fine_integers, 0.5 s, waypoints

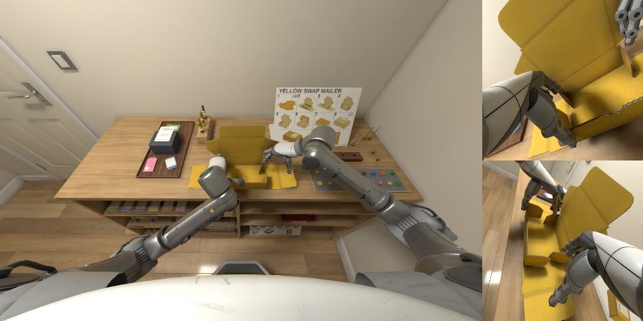R 538 -157 99, 0 0 -100, 57 82 0, 98, tips 9 -5 134, 25 113 135, 6 107 136, -11 102 133. L 522 80 66, 18 2 -98, -98 -9 -18, 102, tips 9 7 133, 25 -108 136, 7 -113 133, -11 -103 131. Base. Head 0 52. Camera 127 -1 667, 62 0 -79, 0 -100 0
53818,-15671,9947,-9328,-29993,-19,9837,949,-471,13448,2517,11256,13469,636,10716,13558,-1098,10207,13305,52158,7983,6647,-22198,20149,-1858,10155,920,709,13343,2477,-10831,13596,679,-11302,13307,-1111,-10321,13123,0,0,0,1,9067

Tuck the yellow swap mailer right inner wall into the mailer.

54063,-17135,9630,-7756,-30349,-1341,8597,1059,134,13361,2509,10082,13533,622,10363,13525,-1094,10196,13144,52079,8062,5797,-22420,20329,-1499,8639,921,582,13373,2470,-10811,13602,673,-10592,13545,-1116,-10379,13128,-7,11,-1,1,9062
